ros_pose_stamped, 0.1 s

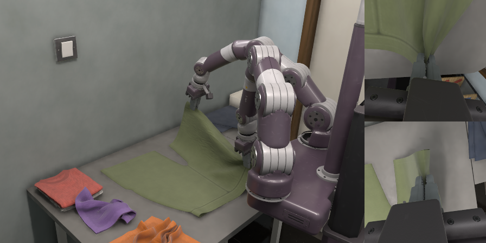R 636 -218 982, 29 -16 -94, -20 -97 11, 6. L 271 -91 885, -4 -18 -98, -21 -96 18, 6. Base. Camera -307 1081 1667, 55 -71 -43, -78 -62 2
right_pose: {position: {x: 0.6361, y: -0.2180, z: 0.9817}, orientation: {x: 0.981, y: -0.092, z: 0.156, w: 0.069}}
right_gripper: {position: 0.0062}
left_pose: {position: {x: 0.2710, y: -0.0905, z: 0.8854}, orientation: {x: 0.990, y: -0.106, z: -0.009, w: 0.091}}
left_gripper: {position: 0.0065}
base: {forward: 0.0000, left: 0.0000, turn_left: 0.000}

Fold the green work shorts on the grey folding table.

right_pose: {position: {x: 0.6396, y: -0.1986, z: 0.9955}, orientation: {x: 0.980, y: -0.092, z: 0.164, w: 0.074}}
right_gripper: {position: 0.0067}
left_pose: {position: {x: 0.2722, y: -0.0839, z: 0.8907}, orientation: {x: 0.990, y: -0.106, z: -0.007, w: 0.096}}
left_gripper: {position: 0.0073}
